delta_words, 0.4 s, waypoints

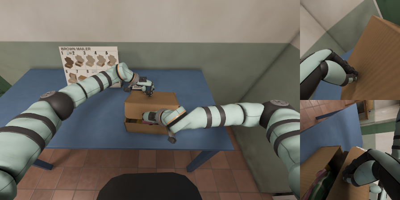R 3 502 312, 6 84 54, -98 -5 17, 0, tips 12 34 104, 18 41 105, 3 39 104. L 0 506 463, 23 97 -11, -94 19 -29, 0, tips 11 -34 104, 18 -40 105, 4 -41 105. Base. Head -2 49. Camera 701, 0 77 64, 100 0 0

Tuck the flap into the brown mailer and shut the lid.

R down 12 away 2 tipaway 1 open 1t501503499i500498500m500500500 L down 4 near 4 open 1t502497499i501500500m500501500 B500500500 E500499
